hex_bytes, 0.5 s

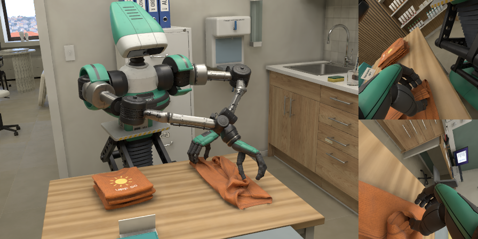R 236 596 1245, -3 89 -46, 100 0 -6, 35, tips 15 22 124, 21 71 125, 4 72 125, -12 72 121, -28 74 109. L 55 614 1472, -16 99 -4, 92 16 35, 35, tips 15 -22 124, 21 -72 125, 4 -72 125, -12 -72 122, -27 -74 109. Base. Camera 641, -1 28 96, 100 4 0

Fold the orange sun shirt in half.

7F87E7812800800800A408008008008008008008008008008008008008008008007FE8497E8800800800A11800800800800800800800800800800800800800800800800800800
